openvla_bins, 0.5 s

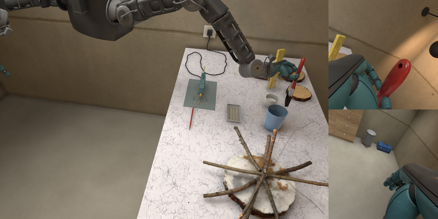R -625 -104 877, 4 79 62, -60 51 -61, 96, tips 15 -12 123, 21 106 124, 4 106 125, -13 107 122. L 559 -138 1008, 86 50 -7, -41 62 -67, 8, tips 21 -31 106, 18 -62 108, 6 -45 62, -10 -44 55. Base. Camera 870, 0 -74 -67

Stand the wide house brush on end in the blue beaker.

128 128 128 128 128 128 255 128 128 128 128 128 128 128 128 128 128 128 128 128 128 128 128 128 128 0 126 128 128 128 128 128 128 128 128 128 128 128 133 115 119
